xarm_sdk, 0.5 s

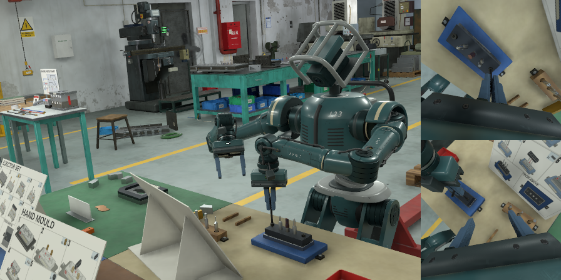R 421 -173 209, 39 48 -79, 77 -64 -1, 74. L 429 6 130, 0 1 -100, 51 -86 -1, 5. Base. Camera 1513 945 703, -65 -72 -23, -73 68 -9
right.set_servo_cartesian([421.2, -172.9, 208.6, -179.2, -37.9, 49.6])
right.set_gripper_position(573)
left.set_servo_cartesian([429.0, 6.5, 129.7, -179.5, 0.0, 30.8])
left.set_gripper_position(41)
base.move(0.0, 0.0, 0.0)

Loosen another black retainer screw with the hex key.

right.set_servo_cartesian([421.2, -172.9, 208.5, -179.2, -37.9, 49.6])
left.set_servo_cartesian([429.2, 6.8, 143.3, -179.8, 0.2, 18.9])
left.set_gripper_position(1)
